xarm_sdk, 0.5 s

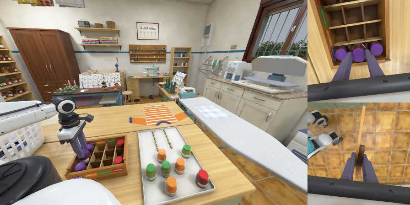R 339 -300 296, 0 -1 -100, 73 -69 0, 19. L 136 578 106, 1 0 -100, -54 -84 0, 38. Base. Head 46 25. Camera 135 66 544, 63 65 -42, 72 -70 0
right.set_servo_cartesian([338.8, -300.0, 296.4, 179.8, 0.2, 46.7])
right.set_gripper_position(128)
left.set_servo_cartesian([135.7, 577.7, 105.8, -179.9, -0.3, -32.8])
left.set_gripper_position(255)
base.move(0.0, 0.0, 0.0)
head.move(45.7, 24.6)

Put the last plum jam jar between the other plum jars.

right.set_servo_cartesian([338.7, -300.1, 296.4, 179.8, 0.2, 46.7])
right.set_gripper_position(0)
left.set_servo_cartesian([134.7, 577.0, 76.3, -179.8, -0.3, -32.8])
left.set_gripper_position(2)
head.move(45.6, 24.7)
